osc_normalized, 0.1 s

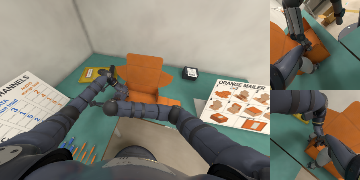R 431 140 97, 16 1 -99, 99 -2 16, 87, tips 15 -3 124, 21 102 124, 4 96 125, -13 97 122, -28 97 106. L 522 135 19, 0 1 -100, 23 97 1, 9, tips 17 -33 123, 24 -57 125, 4 -57 124, -13 -57 122, -28 -57 109. Base. Head 5 52. Camera 120 5 631, 62 5 -78, 8 -100 0

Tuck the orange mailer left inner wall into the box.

[0.000, 0.001, 0.076, 0.000, 0.000, 0.000, -0.54, 0.000, 0.000, 0.000, 0.001, -0.008, 0.001, 0.000, 0.000, 0.000, 0.000, 0.000, 0.000, 0.000, 0.000, 0.000, 0.000, 0.000, 0.000, 0.000, 0.000, 0.000, 0.83, -0.012, 0.032, 0.015, -0.014, 0.009, 0.007, 0.000, 0.016, 0.006, -0.001, 0.028, 0.000, 0.007, 0.025, 0.000, 0.000, 0.000, 0.000, 0.000, 0.000]
